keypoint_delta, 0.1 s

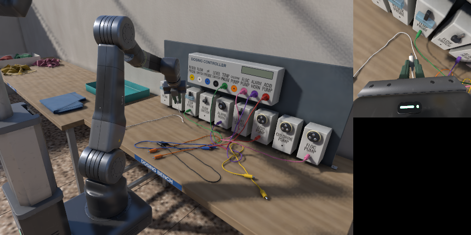R 12 452 1162, 16 90 40, 98 -11 -13, 13. Base. Camera 615, 1 43 90, 100 -1 0

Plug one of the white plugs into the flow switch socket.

R519516503557490502528491493 B500500500
